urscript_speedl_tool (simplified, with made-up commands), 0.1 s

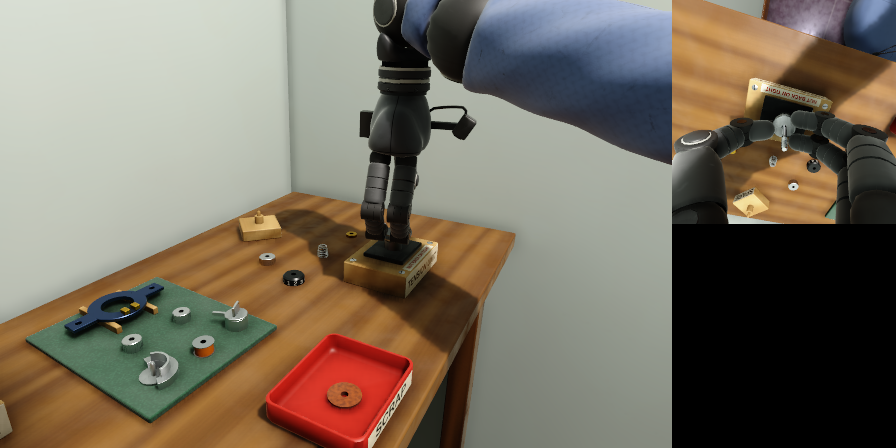R 78 231 560, -1 100 1, -31 1 -95, 17, tips 0 -23 159, 15 17 160, -15 17 160. Base. Camera 289, 0 37 93, 100 -1 0

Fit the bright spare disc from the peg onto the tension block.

speedl(in_tool([-0.001, 0.006, -0.009, -0.01, 0.00, -0.04]), a=5)
rq_move(211)
set_thumb([0.000, -0.017, 0.001])
set_index([0.000, 0.026, 0.000])
set_middle([0.000, 0.027, 0.001])
set_base([0.000, 0.000, 0.00])
